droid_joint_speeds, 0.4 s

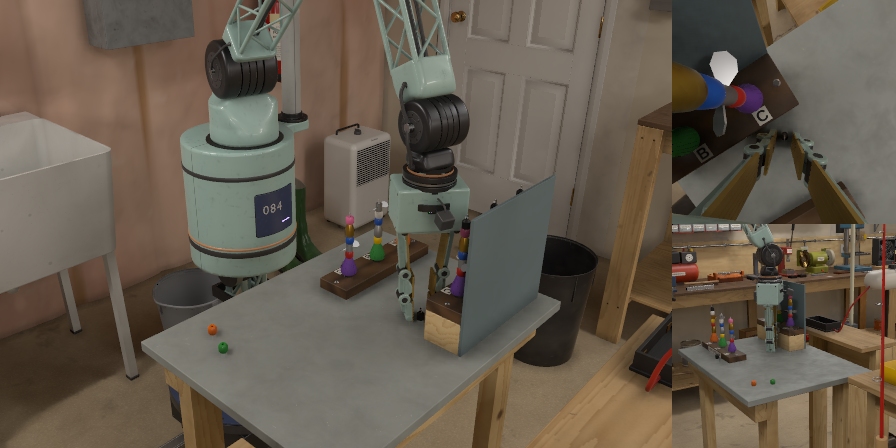R joints 14 42 111 0 27 26, 728 -179 26, 0 0 -100, -64 -77 0, 30. Torso joints 147. Camera 1332 -1043 682, -62 66 -43, 73 69 1

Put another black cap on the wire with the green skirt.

[0.00, 0.00, 0.00, 0.00, 0.00, 0.00, 0.95, 0.000]
